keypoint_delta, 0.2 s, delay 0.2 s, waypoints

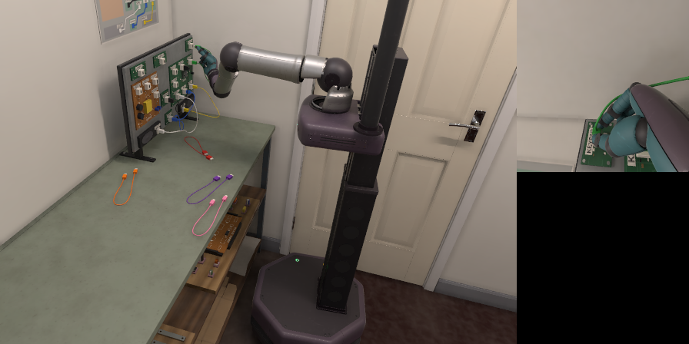R -233 468 1764, -70 -66 27, 18 19 96, 0, tips 13 34 125, 16 53 126, 6 45 63, -10 43 56, -22 42 51. Base. Camera 1667, 4 53 85, 100 -7 0

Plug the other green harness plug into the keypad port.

R492500502502499500502499500t504517495i503485494m500500500r500500500l500499502 B500500500
